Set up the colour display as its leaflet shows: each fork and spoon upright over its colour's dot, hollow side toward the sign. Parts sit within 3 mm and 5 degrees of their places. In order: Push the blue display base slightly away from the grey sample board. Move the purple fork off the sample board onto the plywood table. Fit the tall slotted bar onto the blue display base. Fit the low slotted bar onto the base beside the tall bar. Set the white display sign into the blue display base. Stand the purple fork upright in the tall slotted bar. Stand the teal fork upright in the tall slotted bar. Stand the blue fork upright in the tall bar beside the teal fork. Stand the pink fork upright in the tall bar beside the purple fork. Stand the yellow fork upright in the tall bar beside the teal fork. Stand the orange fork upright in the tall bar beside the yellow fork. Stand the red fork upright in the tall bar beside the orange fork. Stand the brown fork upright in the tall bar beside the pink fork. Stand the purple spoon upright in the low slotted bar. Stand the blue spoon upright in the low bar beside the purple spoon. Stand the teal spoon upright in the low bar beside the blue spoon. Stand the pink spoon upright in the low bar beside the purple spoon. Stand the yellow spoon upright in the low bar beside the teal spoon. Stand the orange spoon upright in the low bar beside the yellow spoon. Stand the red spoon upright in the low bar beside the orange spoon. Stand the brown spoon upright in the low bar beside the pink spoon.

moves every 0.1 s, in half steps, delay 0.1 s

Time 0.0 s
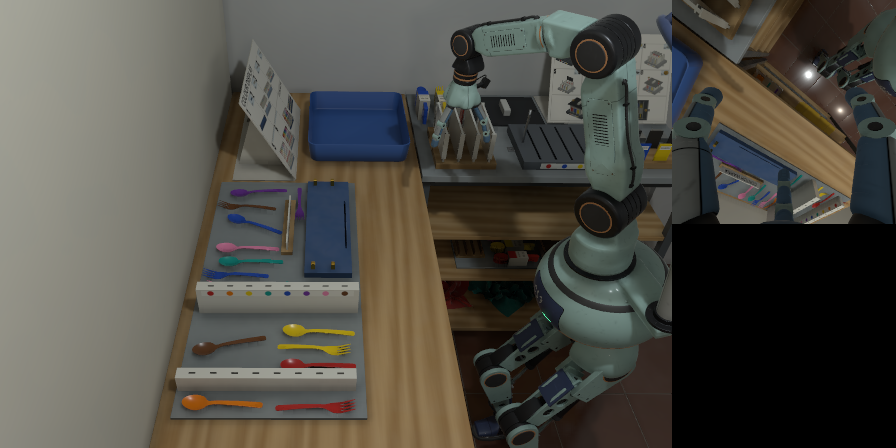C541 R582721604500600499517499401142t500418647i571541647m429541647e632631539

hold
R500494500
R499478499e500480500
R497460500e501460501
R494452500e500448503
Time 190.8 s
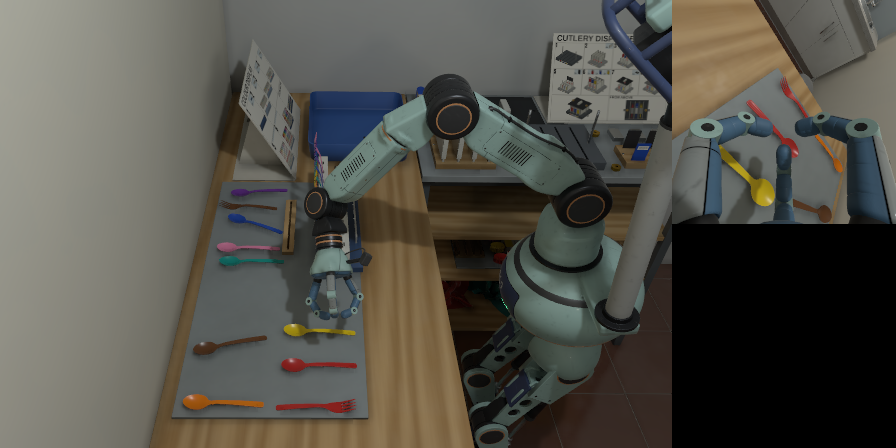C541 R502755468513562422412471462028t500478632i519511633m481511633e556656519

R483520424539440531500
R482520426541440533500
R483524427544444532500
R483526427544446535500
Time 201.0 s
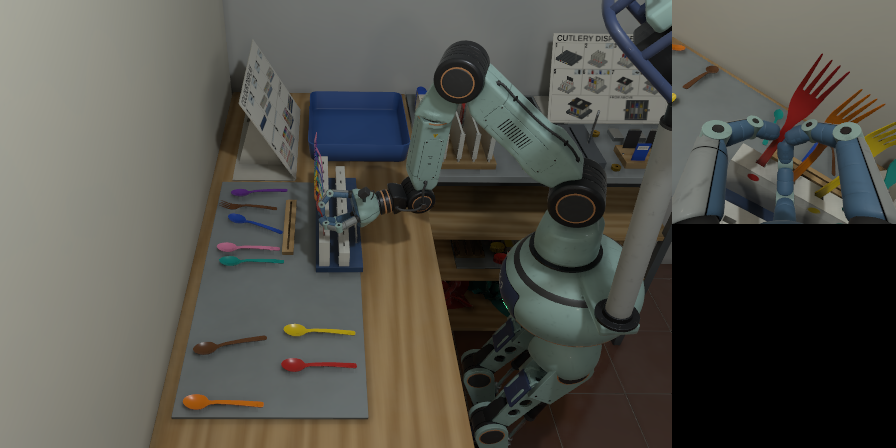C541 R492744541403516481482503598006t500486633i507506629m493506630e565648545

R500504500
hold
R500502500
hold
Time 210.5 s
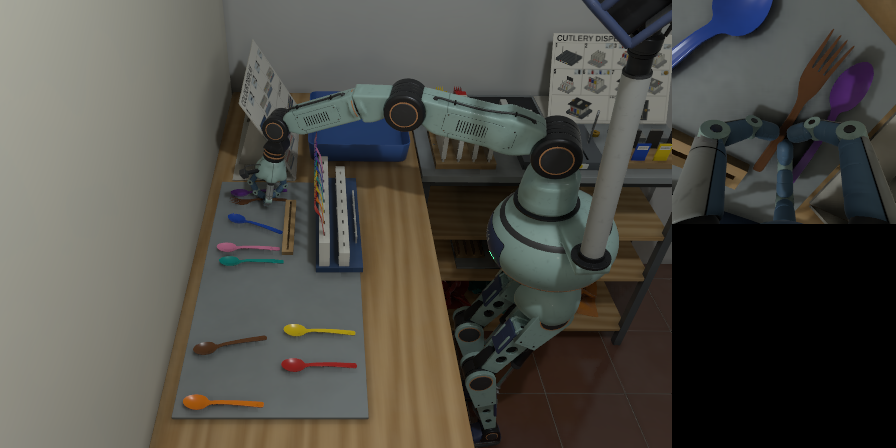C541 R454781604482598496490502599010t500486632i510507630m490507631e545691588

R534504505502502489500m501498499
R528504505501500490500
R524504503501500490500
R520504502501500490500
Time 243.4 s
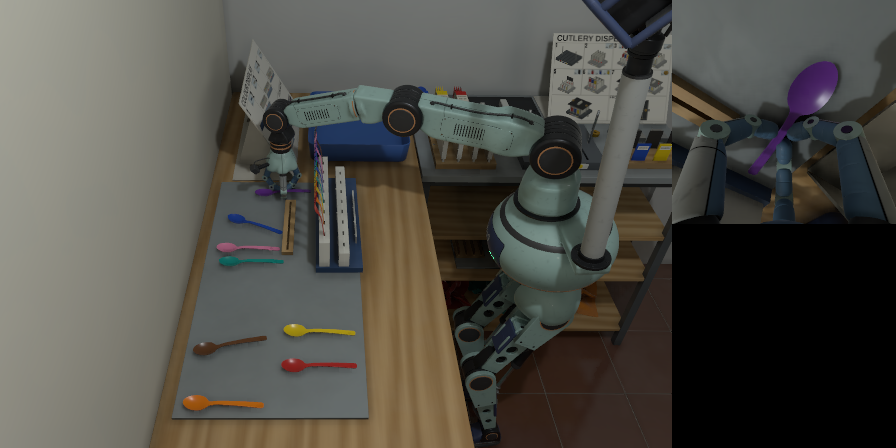C541 R464781614501600495487505599011t500484633i510506633m489507633e545699593

Rt500506497i495496496m505497496
Rm505497497
Rt500505497
Rm502496498
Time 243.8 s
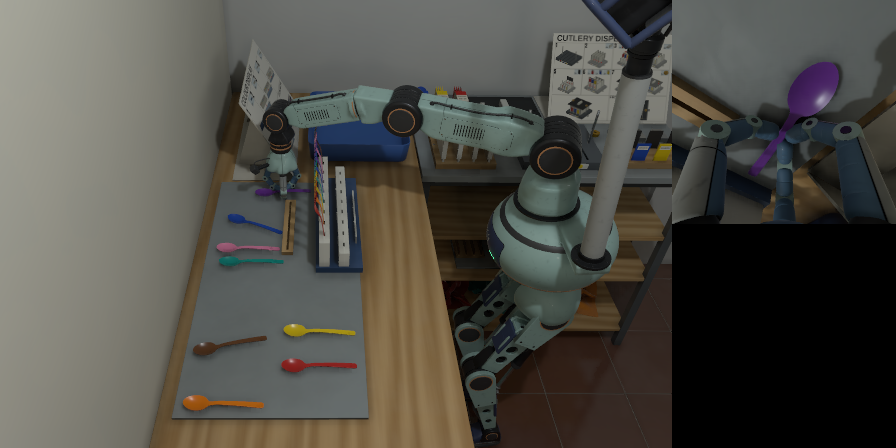C541 R464781614501600495487505599007t500486632i508506631m491506631e545699593

Rt500505497m501496499
hold
hold
hold
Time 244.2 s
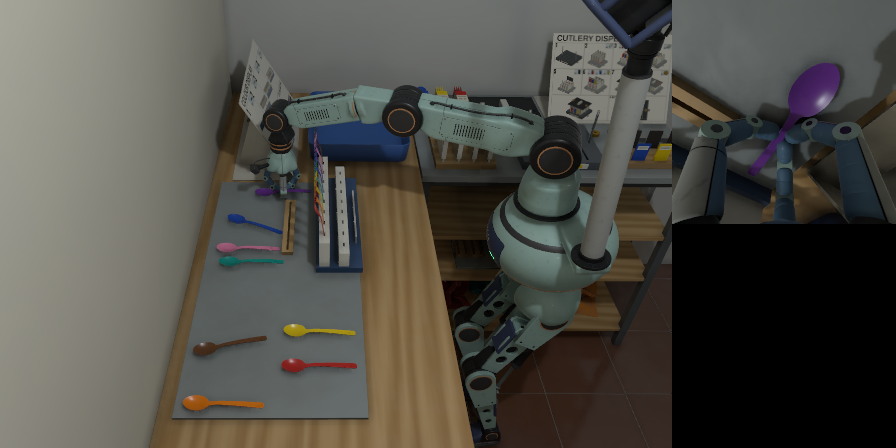C541 R464781614501600495487505599007t500486632i508506631m492506631e545699593

Ri498495498
hold
hold
R500498500
R500494500
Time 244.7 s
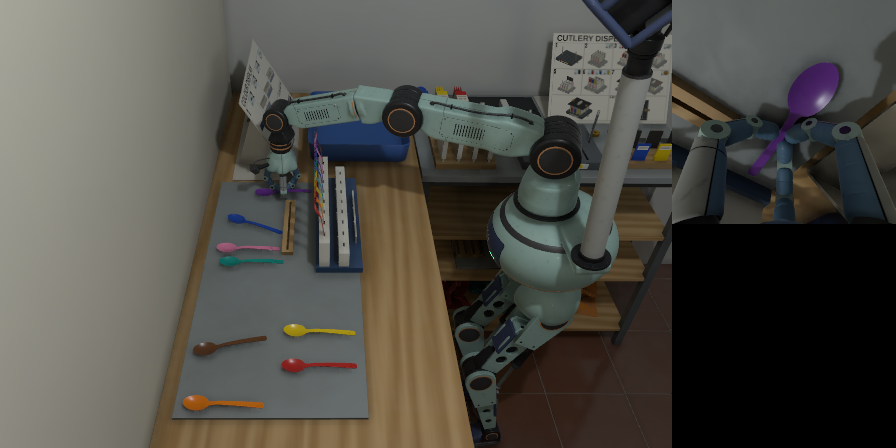C541 R464781614501600495487505599007t500486632i508505631m492506631e545699593

R500486500
R500480500
R500476500
R500476500t500505496i499495498m500495498
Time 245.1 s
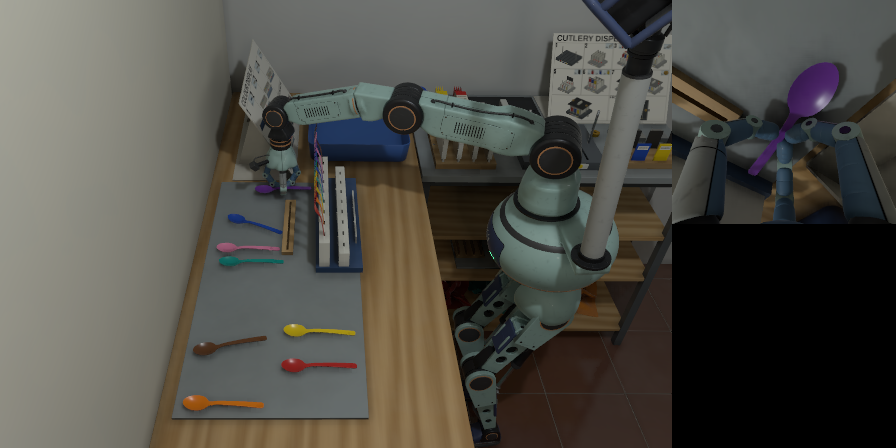C541 R464778614501600495487505599007t500486632i508505631m492506631e545697593

R500484500
hold
R500500500
hold
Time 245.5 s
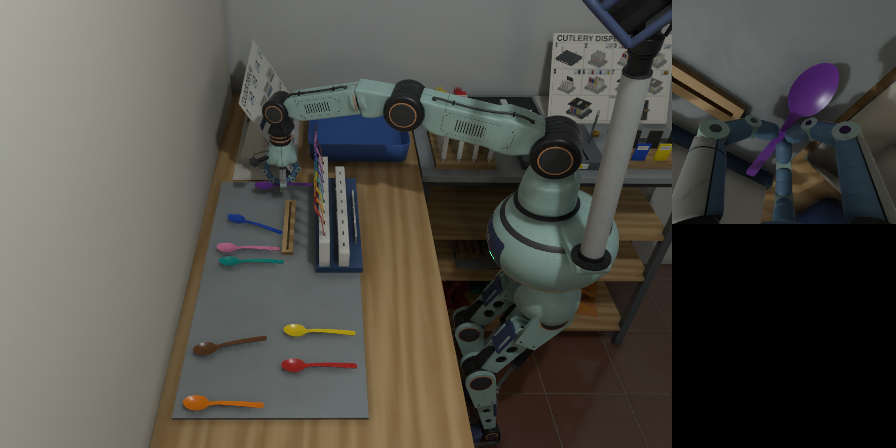C541 R464775614501600495487505599007t500485632i508505631m491505631e545695593

R500498500
R499484499
R497464494499502501500i499495499m500496500
R485442478496502507500
R473424458493504516500
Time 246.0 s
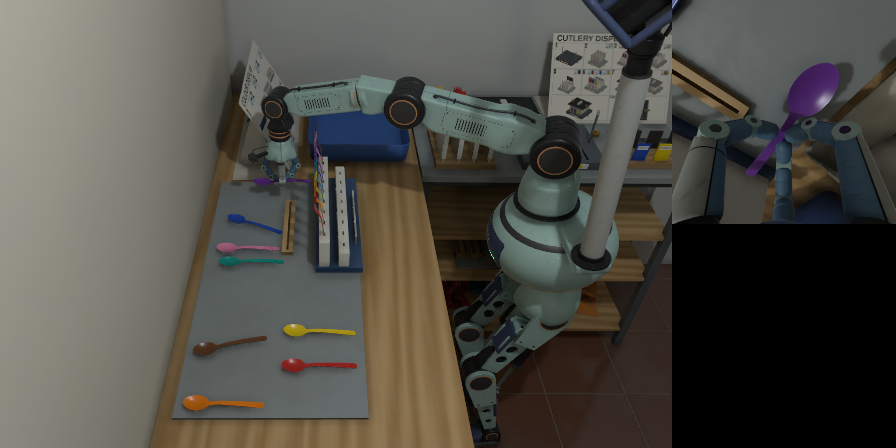C541 R463770613500600494488506599008t500485632i508505631m491505631e546693593

R468412440487508520500
R467404430481510523500
R474400429473516524500
R486398433463522522500
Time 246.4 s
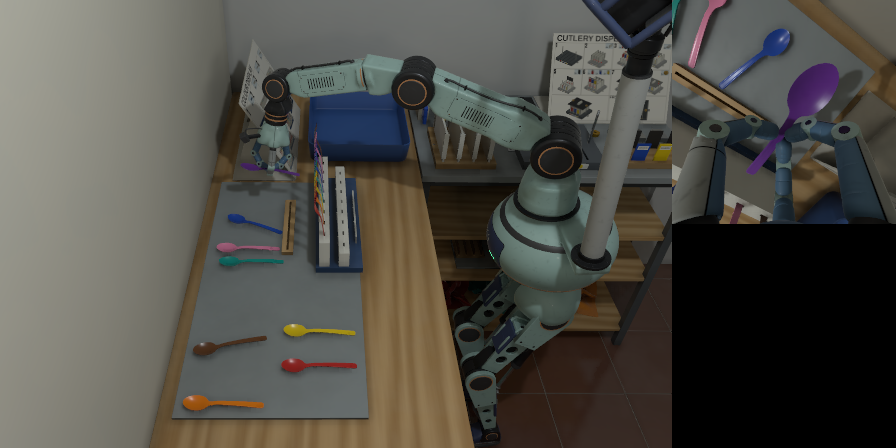C541 R456750599483597484493515599008t500485632i508505632m491505632e549677589

R502398448450530519500
R517402467441536513500
R531412488432536511500
R541418500430534511500
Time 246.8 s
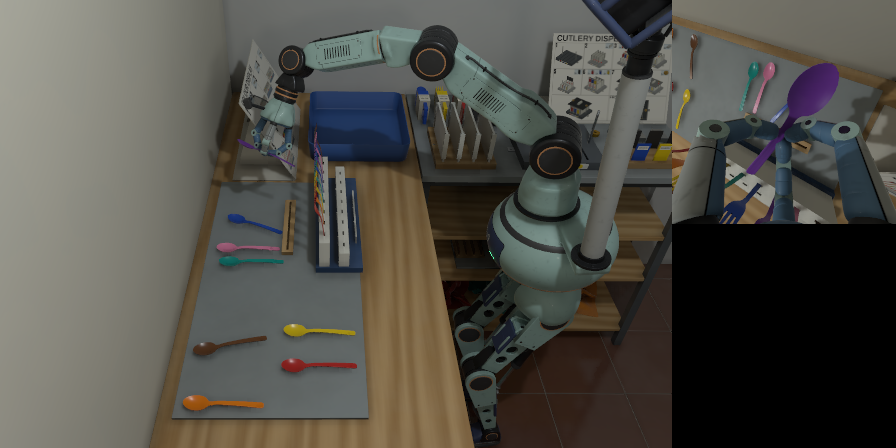C541 R457728588464583456511550586008t500485632i508505632m491505632e558658589

R560426506428528515500
R578436510430520522500
R591452511443514534500
R595470510458512548500
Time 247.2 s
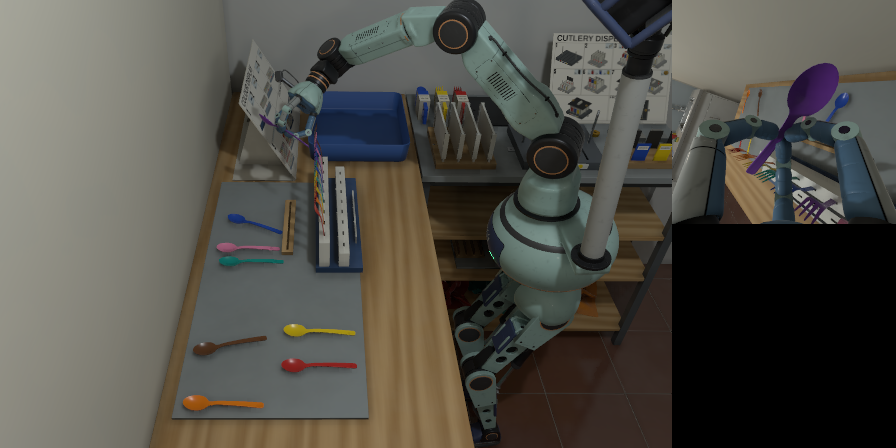C541 R470712589444546431514587548008t500485632i508505632m491505632e571644595

R594490508479514557500
R585508511499518559500
R574522512519524556500
R563532509531528551500
